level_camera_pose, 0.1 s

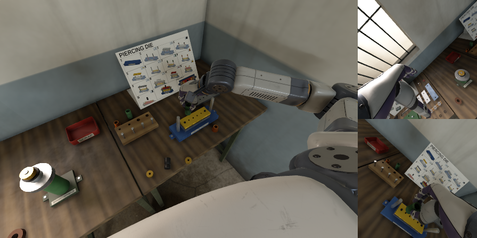R 38 466 416, 0 100 0, -65 0 76, 18, tips 15 30 125, 23 62 125, 6 64 126, -10 42 57, -22 42 51. L -595 132 -3, 0 100 0, 41 0 -91, 96, tips 15 12 123, 21 -106 124, 4 -106 125, -13 -107 122, -28 -104 102. Base. Head -24 53. Camera 1512, 0 80 60, 100 0 0
R509617354500600500435500576018t500500500i500500500m500500500r500500500l500500500 L351533249500600500541500409096t500500500i500500500m500500500r500500500l500500500 B500500500 E500500

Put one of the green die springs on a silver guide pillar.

R521615364499600500449500586004t499512497i499496499m500492497r500501499l501499500
